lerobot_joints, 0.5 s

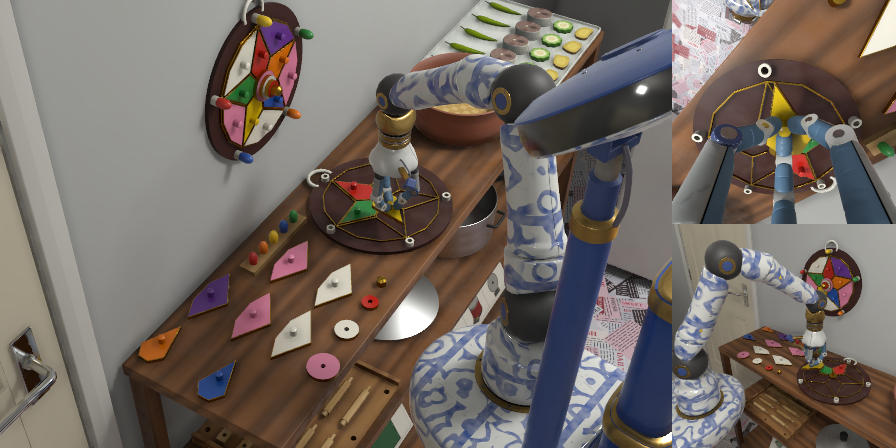R joints 41 22 26 106 -10 55 -39, 465 -143 924, -1 1 -100, 88 47 0, 7, tips 0 -11 146, 11 6 146, -10 6 146. Torso joints 471. Base. Camera -392 997 2179, 48 -55 -68, -75 -66 0
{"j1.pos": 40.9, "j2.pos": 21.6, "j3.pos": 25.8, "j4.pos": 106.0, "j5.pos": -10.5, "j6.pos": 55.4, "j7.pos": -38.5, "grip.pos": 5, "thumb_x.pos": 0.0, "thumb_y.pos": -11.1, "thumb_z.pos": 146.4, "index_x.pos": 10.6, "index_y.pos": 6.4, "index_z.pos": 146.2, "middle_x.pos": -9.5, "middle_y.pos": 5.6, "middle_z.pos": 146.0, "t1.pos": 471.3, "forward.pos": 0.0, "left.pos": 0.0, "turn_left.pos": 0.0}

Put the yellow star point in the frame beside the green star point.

{"j1.pos": 41.4, "j2.pos": 23.9, "j3.pos": 23.8, "j4.pos": 102.7, "j5.pos": -11.0, "j6.pos": 55.9, "j7.pos": -37.1, "grip.pos": 0, "thumb_x.pos": 0.0, "thumb_y.pos": 1.5, "thumb_z.pos": 140.1, "index_x.pos": -6.1, "index_y.pos": -3.3, "index_z.pos": 135.7, "middle_x.pos": 5.6, "middle_y.pos": -3.4, "middle_z.pos": 136.0, "t1.pos": 471.3, "forward.pos": -0.1, "left.pos": 0.1, "turn_left.pos": 0.0}
